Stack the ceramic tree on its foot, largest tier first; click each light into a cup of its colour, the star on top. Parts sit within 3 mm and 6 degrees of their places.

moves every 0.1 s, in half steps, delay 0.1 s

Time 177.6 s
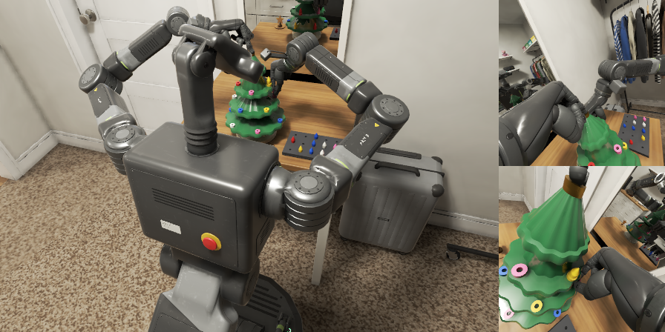C544 R514657505483598497475498597001t515534624i516556626m506545563r490543556l478542551e577632424 L495618500557581485422548461000t521456580i517449625m506456574r490460566l478461560e382628482

Li500500499
R501506498
R501502498
Li500501499
hold
L504514498
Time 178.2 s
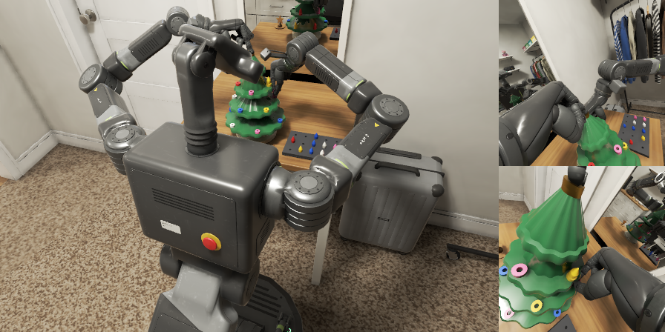C544 R514657505483598497475499597001t515534624i516556626m506545563r490543556l478542551e577632424 L495618500557581485422548461000t521456580i517450625m506456574r490460566l478461560e382628482

hold
Rt502510497i502490496 Li499499500
R501502498t501503499i501496499
R501500498t500499500i500501500
Rt500499500
R501498498t500498500i500502500
R511492502t500498500i500502500
R521486503t500494500i499508500m500500502r500499501l500499501
R538480501500502500500t500494500i499509499m500501504r500499502l500500503
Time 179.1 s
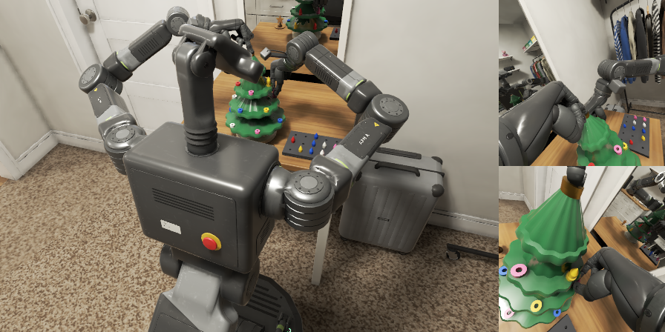C544 R515656505483598497475499597006t515531624i516558626m506545563r490543556l478542551e577631424 L495618500557581485422548461000t521456580i517450625m506456574r490460566l478461560e382628482

R550482497500504500500t500496500m500499507r500498506l500499504e520488481 Li499499500
R563494483500508500500t500499500i499503500m500499504r500499504l501498506e532494468
R569514468500512500500m500498505r500498506 Li499498500
R572536451500518500500m500499504r500499505l500499502
R566552441500522500500l500500502
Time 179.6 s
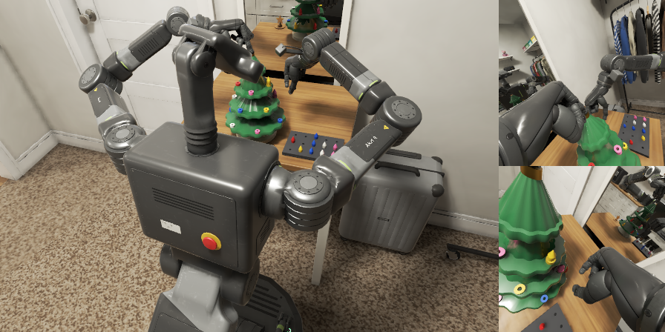C544 R530656502483598498482499598014t515526624i515567625m506543571r490541563l479540557e586632414 L495618500557581485422548461000t521456580i517450625m506456574r490460566l478461560e382628481

R562560437498522499500m500500502
R558562436498522499500m500501502r500500501
R553566440498520499500l501499501
R546566448500518500500e529524434
R533562463499514502500e519520451
